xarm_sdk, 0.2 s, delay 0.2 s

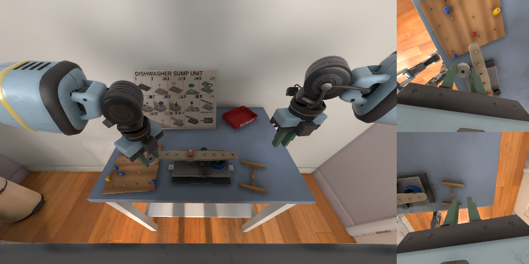R 447 -262 162, 0 0 -100, 11 -99 0, 21. L 409 153 127, 0 1 -100, 84 -55 0, 31. Base. Head 0 46. Camera 177 0 489, 69 0 -72, 0 -100 0
right.set_servo_cartesian([447.1, -261.8, 162.1, 180.0, 0.1, 6.3])
right.set_gripper_position(159)
left.set_servo_cartesian([408.6, 152.7, 127.0, -179.8, -0.2, 56.9])
left.set_gripper_position(240)
base.move(0.0, 0.0, 0.0)
head.move(0.0, 46.0)

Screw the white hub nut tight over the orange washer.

right.set_servo_cartesian([446.9, -262.1, 162.1, 180.1, 0.1, 6.3])
left.set_servo_cartesian([436.3, 63.0, 150.0, -180.2, -0.1, 73.2])
left.set_gripper_position(206)
base.move(0.0, -0.1, 0.0)
head.move(0.0, 45.9)
